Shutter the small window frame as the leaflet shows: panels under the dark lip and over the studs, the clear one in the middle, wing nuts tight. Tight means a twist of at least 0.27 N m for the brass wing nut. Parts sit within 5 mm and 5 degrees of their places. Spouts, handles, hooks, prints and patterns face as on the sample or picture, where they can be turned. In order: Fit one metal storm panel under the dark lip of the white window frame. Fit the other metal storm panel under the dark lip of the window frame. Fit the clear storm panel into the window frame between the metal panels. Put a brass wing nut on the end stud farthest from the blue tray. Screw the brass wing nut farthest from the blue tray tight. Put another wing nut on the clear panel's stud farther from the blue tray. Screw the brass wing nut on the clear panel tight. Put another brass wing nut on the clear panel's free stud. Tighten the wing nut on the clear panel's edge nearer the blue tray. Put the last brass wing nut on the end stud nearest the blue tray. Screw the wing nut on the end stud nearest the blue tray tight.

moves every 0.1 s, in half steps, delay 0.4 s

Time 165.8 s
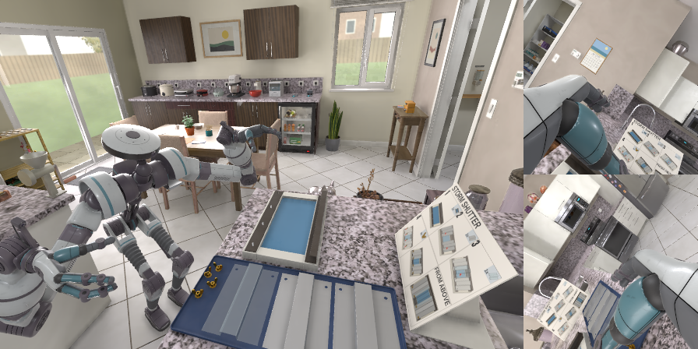C527 R394623376589514542540517410119t521486652i530630654m506630655e279710402 L502602538551524417416532457119t521513652i530370654m506370654e470692636

hold
R500496500e491492499 L500496500
R498488501e473474498 L498488501e504502479
R498476501e459454500 L498476501e504502463
R498466501e455440502 L498466501e502494460
R498456501e460432502 L498456501e500480465
R498448501e461426501 L498450501e502472464
R498440501499500498500e464418498 L498442501e504462463
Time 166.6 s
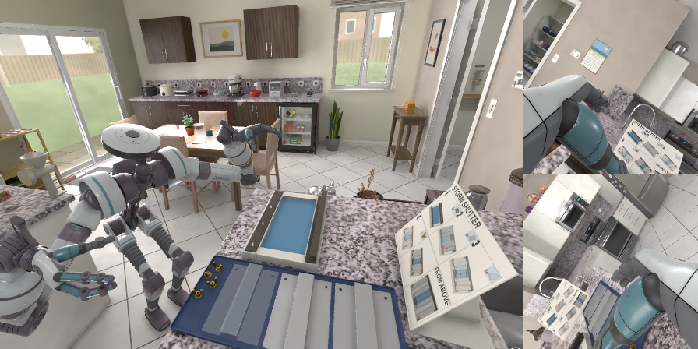C527 R394621377589514542540517410119t521486652i530630654m506630655e274705402 L501600538551524417415532457119t521513652i530370654m506370654e471692632

R500442500e469422498 L500440500e505460465
R499448498e476432499 L500446500e502462473
R500454500e483440501 L502454499e497468477
R500452500e483438501 L500454500e498466479
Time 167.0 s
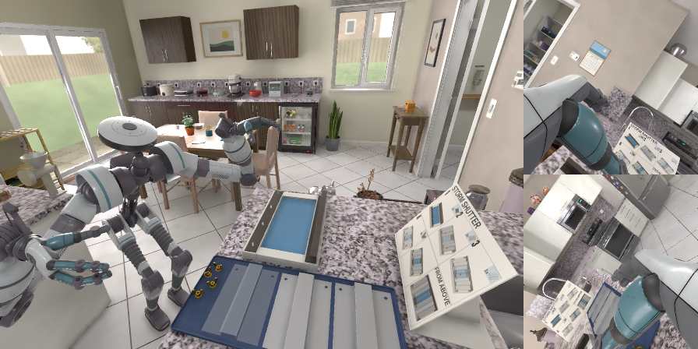C527 R394610377589514543541516410119t521486652i530630654m506630655e266690402 L501589538551524417415532457119t521513652i530370654m506370654e471686624

R500450500e483436501 L500452500499500498500e497464477
R498454501e486442502 L498454501e497466482
R498456501e487444501 L500456500e498466481
R500458500e487446501 L500458500e498464481
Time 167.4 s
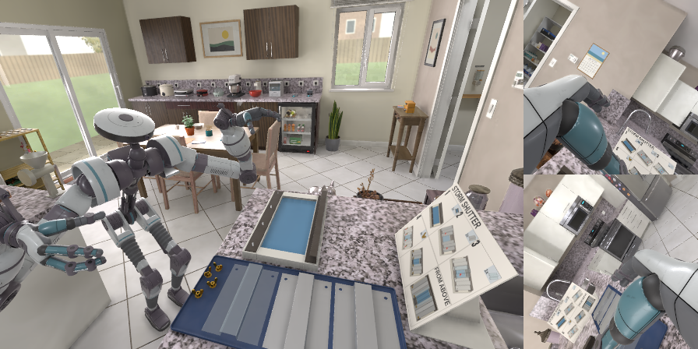C527 R394600377589513543541516410119t521486652i530630654m506630655e262676402 L501579538551524417416532457119t521513652i530370654m506370654e471678619

R499458498e487448501 L500460500e497466482
R499460498e490452502 L500460500e495468483
R500458500e490448502 L500458500e495466483
R500456500e488446503 L500456500e494464481
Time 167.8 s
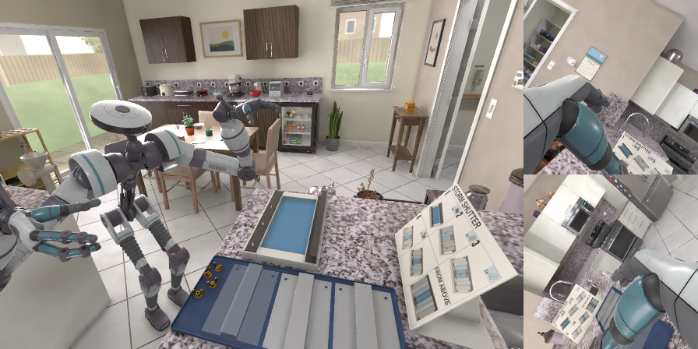C527 R393590377589513543541516410119t521486652i530630654m506630655e259665402 L501569538551523417416533457119t521513652i530370654m506370654e471671615

R500454500e486442504 L500454500e495462478
R498454501e486440504 L500454500e494462476
R500456500e486442504 L500456500e493464479
R500458500e486442504 L500458500e491466478
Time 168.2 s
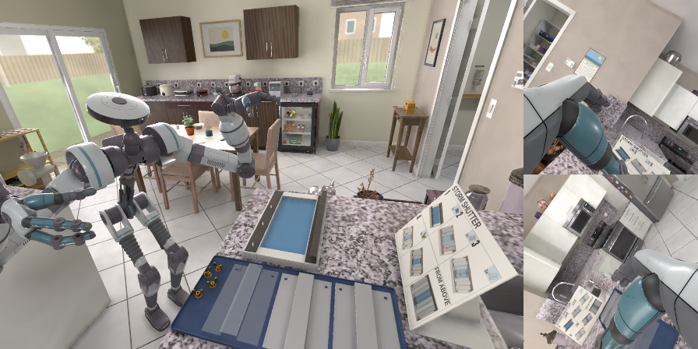C527 R393582377589513543541516410119t521486652i530630654m506630655e257654402 L501561538551523417416533457119t521513652i530370654m506370654e470664611

R500460500e485442504 L500460500e488468477
R500464500e483444507 L502464499e484472474
R502474499e484448509 L501472497e478480475
R503486497e484458509 L503486497501500502500e478492475
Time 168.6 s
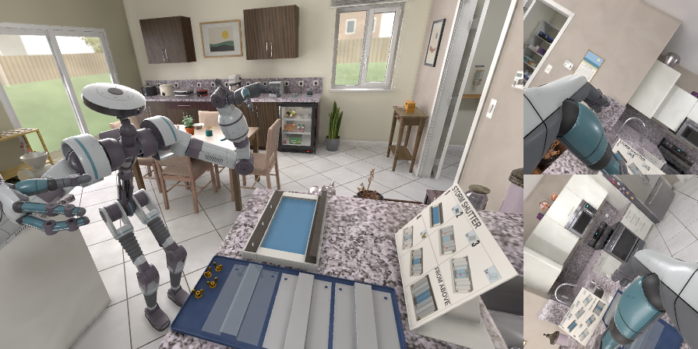C527 R393572377589513543541516410119t521486652i530630654m506630655e254642403 L501552538551523417416533457119t521513652i530370654m506370654e468657607

R503498497501502502500e485472504 L505498496e486502473
Re492486501 Le496506480
R502502499 L502502499
L499494503
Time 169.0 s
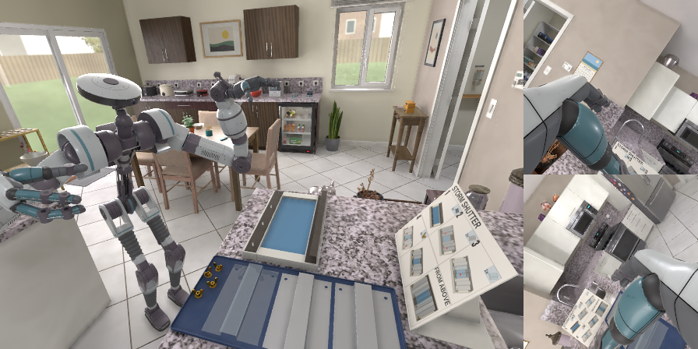C527 R394566377589513543541516410119t521486652i530630654m506630655e251632405 L501545538551523417416533457119t521513652i530370654m506370654e465653602

hold
hold
B502502500
B506507501
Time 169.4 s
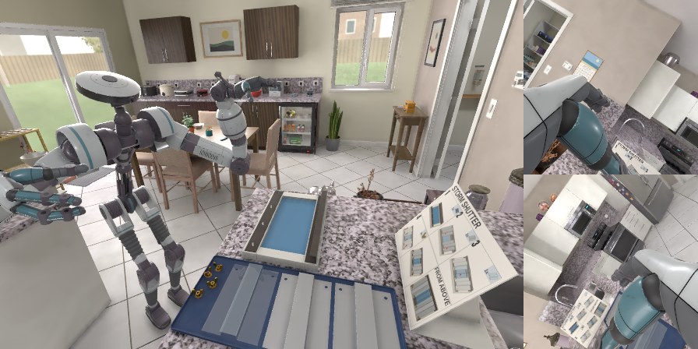C527 R394568376590514542540517410119t521486652i530630654m506630655e250630405 L502547538551524417415532457119t521513652i530370654m506370654e464654599

B512514502
B518520503
B523525504
B527530504
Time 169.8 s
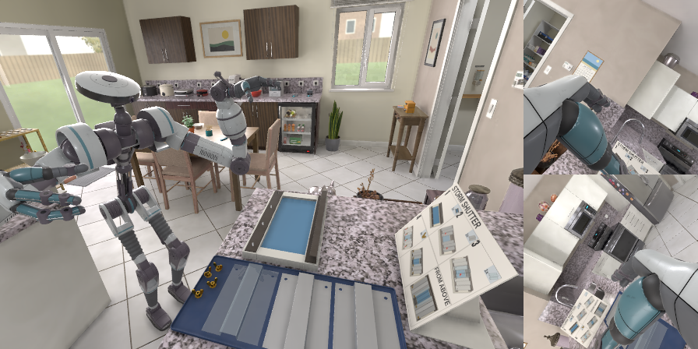C527 R394567376590514542540517410119t521486652i530630654m506630655e251630405 L502546538551524417416533457119t521514652i530370654m506370654e465654600

B530534505
B532536505
R501498502 B534537506
B534538505
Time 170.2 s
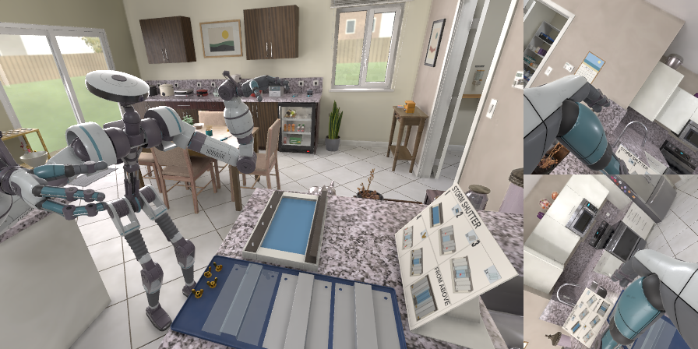C527 R410567380589514543541517410119t521486652i530630654m506630655e266630407 L516546543552524418416532456119t521514652i530370654m506370654e477654604

B534538505
B532536505
B530533505
B526530505
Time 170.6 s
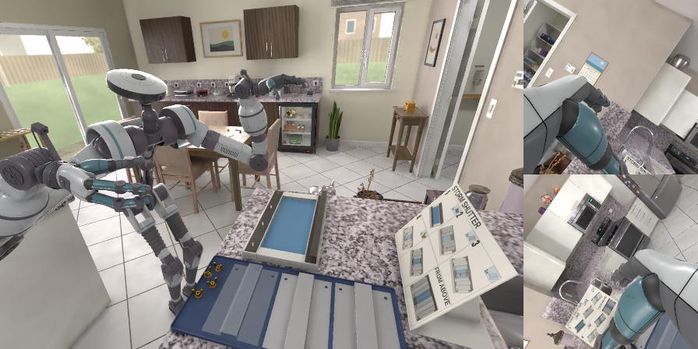C527 R432567385589514544542517411119t521486652i530630654m506630655e288630410 L536546550553524419417532455119t521514652i530370654m506370654e497654610

B522525504
B518520503
B513514502
B507507501
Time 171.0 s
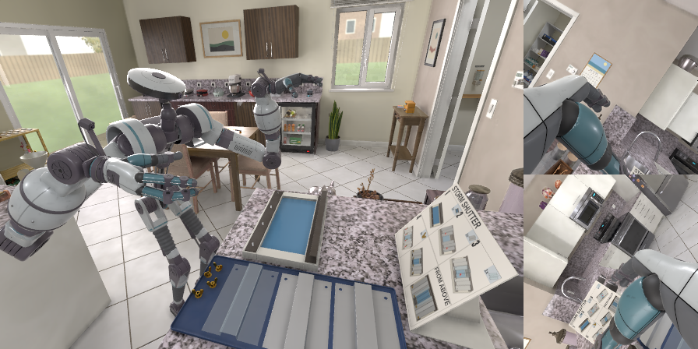C527 R454567391588514546543517411119t521486652i530630654m506630655e308630413 L555547556554524419417532454119t521514652i530370654m506370654e514654616

hold
hold
hold
hold
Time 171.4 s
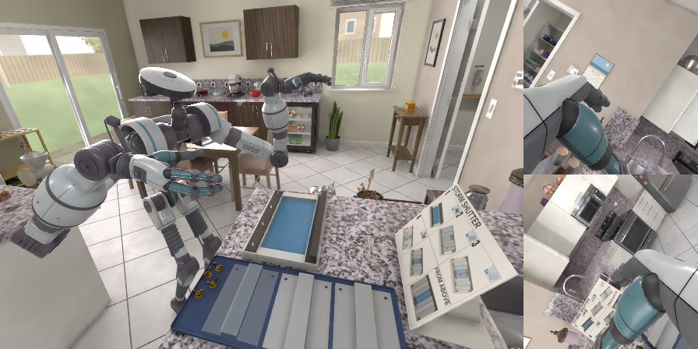C527 R464567394588514546544517412119t521486652i530630654m506630655e318630415 L564547560555524420417532454119t521514652i530370654m506370654e522654619

hold
hold
hold
hold
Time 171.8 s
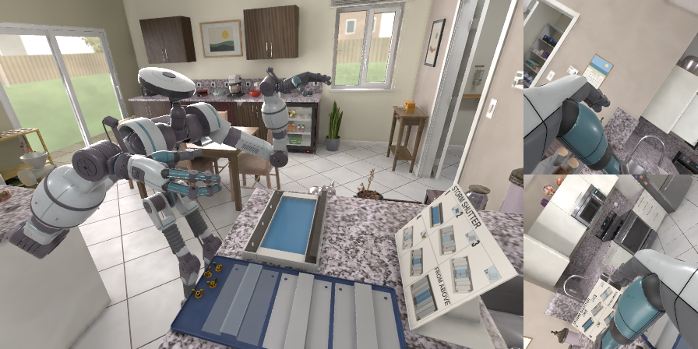C527 R462567393588514546544517412119t521486652i530630654m506630655e317630415 L562546559555524420418533454119t521514652i530370654m506370654e522654619

hold
hold
E498502
E482514
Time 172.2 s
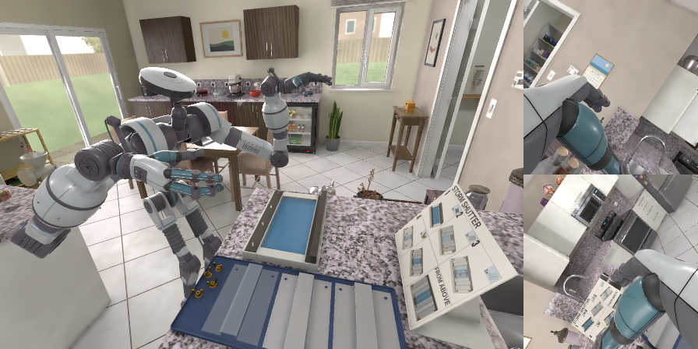C527 R463567393588514546544517412119t521486652i530630654m506630655e317630415 L563546559555524420418532453119t521514652i530370654m506370654e522654619

E457534
E435551
E432554
E450539
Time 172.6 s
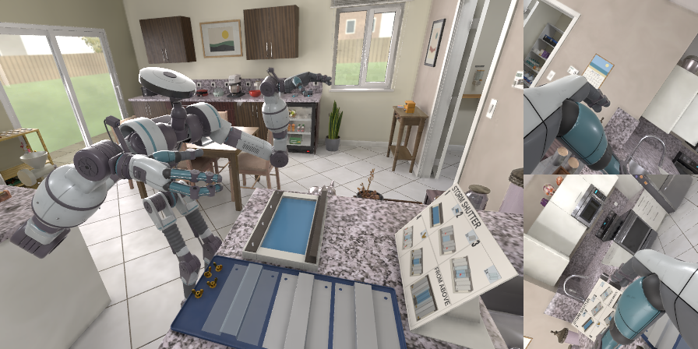C527 R463567393588514546544517412119t521486652i530630654m506630655e317630415 L563546559555524420418532453119t521514652i530370654m506370654e522654619

hold
hold
hold
hold
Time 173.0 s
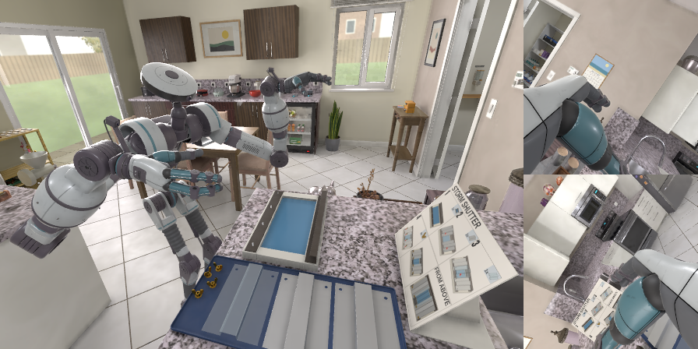C527 R462567393588514546544517412119t521486652i530630654m506630655e317630415 L563546559555524420418532453119t521514652i530370654m506370654e522654619

hold
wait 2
Ri499500500m500492500
Ri496500500m500468494
Ri493500499m501439471
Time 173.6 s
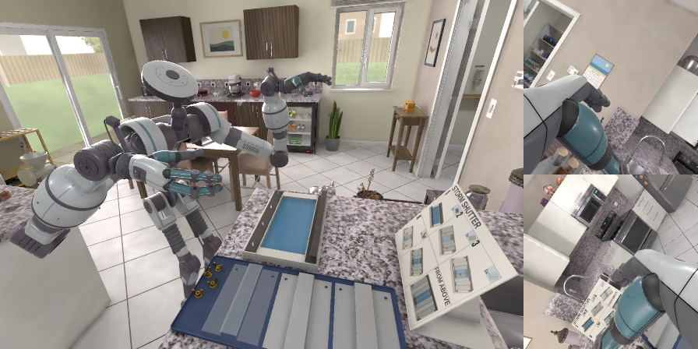C527 R462567393588514546544517412119t521486652i530630654m506630655e317630415 L563546559555524420418532453119t521514652i530370654m506370654e522654619

Ri493500499m502438446
Rm502464454
hold
Rm501497491
Rm501499493
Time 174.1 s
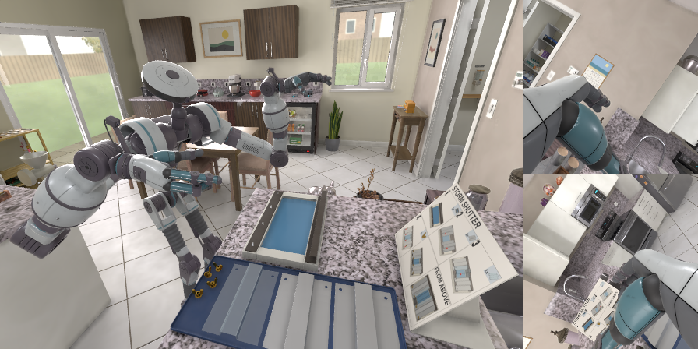C527 R462567393588514546544517412091t521486652i523629653m507566623e317630415 L563546559555524420418532453119t521514652i530370654m506370654e522654619

hold
hold
R504500502504498499500
R511502504508496497500
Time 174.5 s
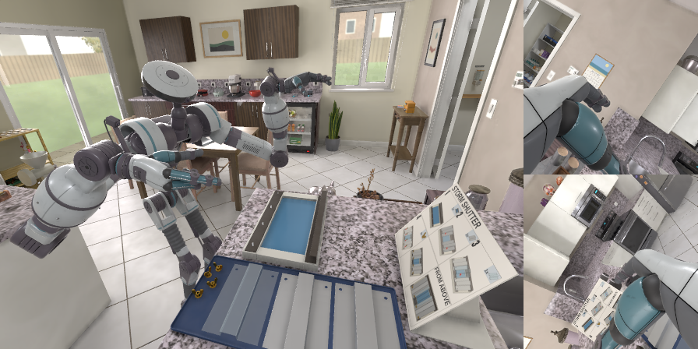C527 R462567393588514546544517412085t521486652i521629653m508554596e317630415 L563546559555524420418532453119t521514652i530370654m506370654e522654619

R518502506514496495500e509504498
R523502510519494492500e510500497
R527502512527490492500e515502496
R534504514531488491500e524508494
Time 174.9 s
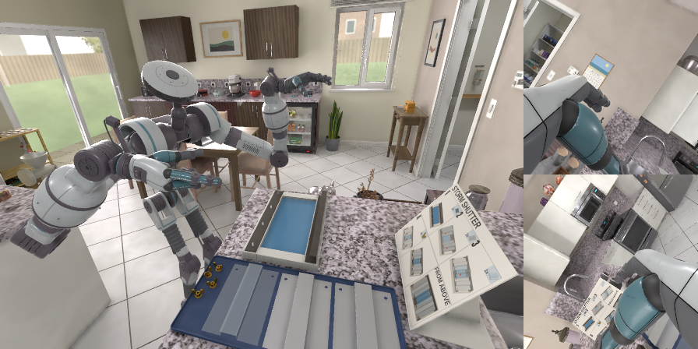C527 R463567394587512548545519413085t521486652i521629653m509554593e319631415 L562546560555524420418532453119t521514652i530370654m506370654e522654619

R539502515535488490500e528508494
R546504517543486490500e529508492
R551502516549486488500e532508493
R555502515553484489500e539508492
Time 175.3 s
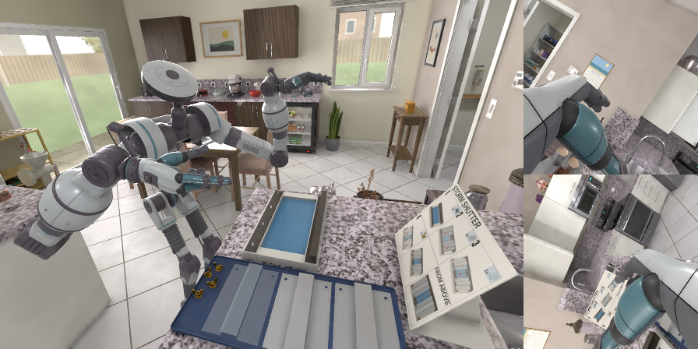C527 R469567396584498554552530420085t521486652i521629653m509554593e322632414 L562546560555524420418532453119t521514652i530370654m506370654e522654619

R559500515557484489500e544506491
R565502512561484491500e545504490
R571504510567484491500e550502489
R576502509571484493500e554498488
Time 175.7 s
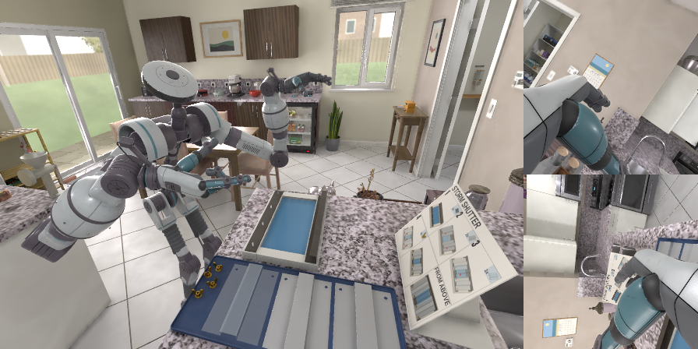C527 R479566400577474558562550439085t521486652i521629653m509554593e329633412 L563546559555524420418532453119t521514652i530370654m506370654e522654619

R581508506573484496500e555496490
R584512503576484500500e558492490
R590518498577484501500e561486491
R596526499579486504500e563482489
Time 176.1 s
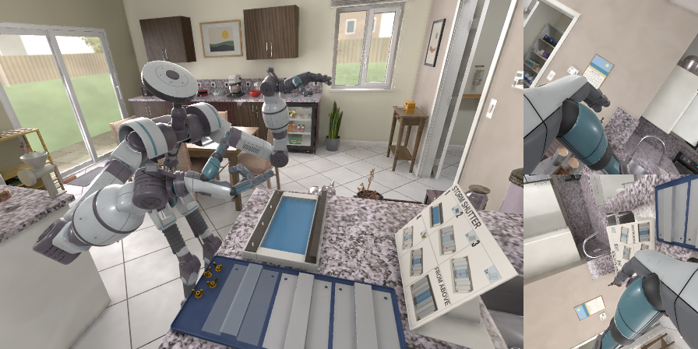C527 R492565402568444547571566475085t521486652i521629653m509554593e339634410 L563546559555524420418532453119t521514652i530370654m506370654e522654619

R599532497580488509500e565478490
R602540497581490513500e565472490
R602546494579492514500e564464491
R602558494578494518500e565460492
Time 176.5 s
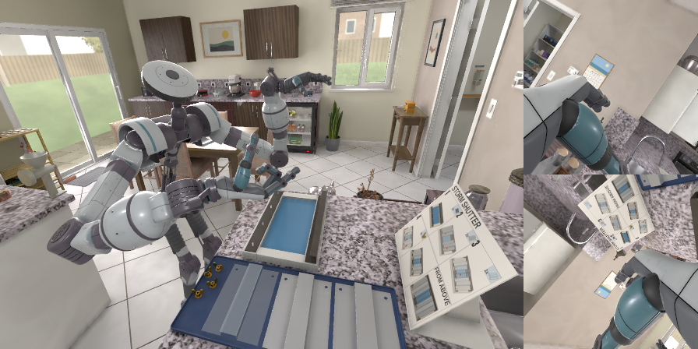C527 R510567401565426518571567521085t521486652i521629653m509554593e353632408 L563546559555524420418532453119t521514652i530370654m506370654e522654619

R599566494577498521500e564456494
R593572493574500524500e562450495
R588578492572504525500
R581580490569508527500
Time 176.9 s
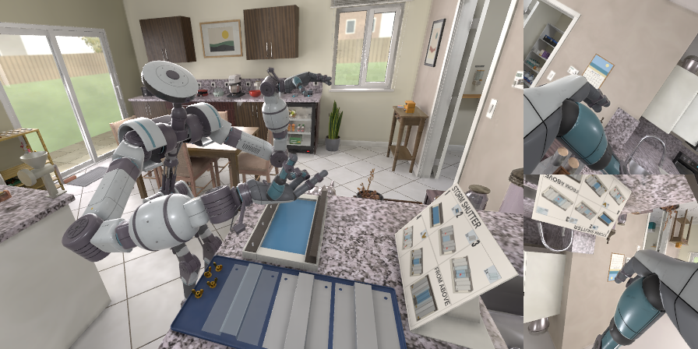C527 R532577398571432481563550559085t521486652i521629653m509554593e367627407 L563546559555524420418532453119t521514652i530370654m506370654e522654619

R570586489566512527500
R559582485562514525500
R546584482558518526500
R537576476552520525500e545434503
